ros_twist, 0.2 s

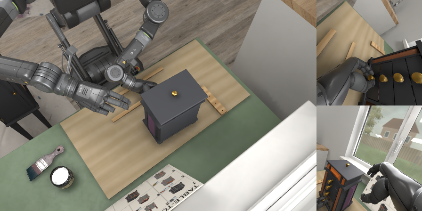R 619 -190 1088, 35 50 -79, 79 29 53, 60, tips 15 9 125, 24 84 125, 7 84 126, -10 40 66, -22 39 59. L 608 -13 849, 98 -1 -20, 9 -86 50, 10, tips 16 -34 124, 24 -59 125, 6 -58 125, -10 -42 56, -22 -41 51. Base. Camera 1002 -327 1887, -34 26 -90, 59 80 1

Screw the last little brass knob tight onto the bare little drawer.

right_twist: {linear: {x: 0.000, y: -0.002, z: 0.000}, angular: {x: 0.00, y: 0.00, z: 0.00}}
right_gripper: {position: 0.060}
right_thumb: {thumb_x: 0.000, thumb_y: 0.000, thumb_z: 0.000}
right_index: {index_x: 0.000, index_y: 0.000, index_z: 0.000}
right_middle: {middle_x: 0.000, middle_y: 0.000, middle_z: 0.000}
right_ring: {ring_x: 0.000, ring_y: 0.000, ring_z: 0.000}
right_little: {little_x: 0.000, little_y: 0.000, little_z: 0.000}
left_twist: {linear: {x: 0.000, y: -0.001, z: 0.004}, angular: {x: 1.45, y: -0.11, z: 0.00}}
left_gripper: {position: 0.000}
left_thumb: {thumb_x: -0.006, thumb_y: 0.001, thumb_z: 0.003}
left_index: {index_x: 0.000, index_y: 0.000, index_z: 0.000}
left_middle: {middle_x: 0.000, middle_y: 0.000, middle_z: 0.000}
left_ring: {ring_x: 0.000, ring_y: -0.009, ring_z: -0.002}
left_little: {little_x: 0.000, little_y: 0.000, little_z: 0.000}
cmd_vel: {linear: {x: 0.000, y: 0.000}, angular: {z: 0.00}}
